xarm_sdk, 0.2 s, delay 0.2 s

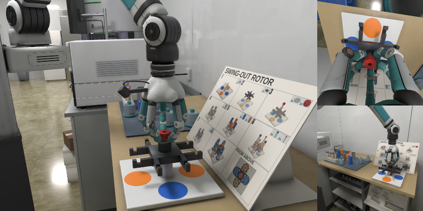R 257 -560 134, 0 0 -100, 93 37 0, 41, tips 0 -29 147, 27 -9 147, 17 23 147, -17 23 146, -27 -9 147. Base. Camera -87 -1059 376, 53 80 -27, 83 -56 -3
arm.set_servo_cartesian([257.1, -559.7, 134.1, -179.8, -0.2, 111.8])
arm.set_gripper_position(223)
arm.move_thumb(0.0, -28.6, 146.8)
arm.move_index(27.0, -8.9, 146.7)
arm.move_middle(17.0, 23.2, 146.9)
arm.move_ring(-16.6, 23.4, 146.3)
arm.move_little(-27.1, -8.6, 146.6)
base.move(0.0, 0.0, 0.0)

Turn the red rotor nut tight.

arm.set_servo_cartesian([256.2, -560.1, 134.0, -180.1, 0.1, 160.2])
arm.set_gripper_position(149)
arm.move_thumb(0.0, -20.0, 146.9)
arm.move_index(20.2, -6.5, 146.8)
arm.move_middle(11.7, 16.4, 147.0)
arm.move_ring(-13.5, 18.4, 146.4)
arm.move_little(-20.4, -6.3, 146.7)
